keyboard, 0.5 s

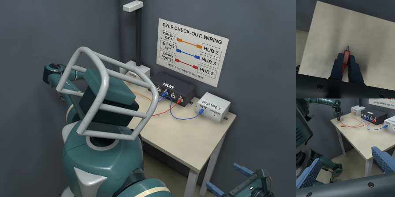R 260 682 441, -48 38 79, 84 -5 53, 110. L -245 933 1126, -34 91 25, 58 -1 81, 12. Base. Camera 1808, 2 64 77, 100 -3 0

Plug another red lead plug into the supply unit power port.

L> d2 r22 e2 x12
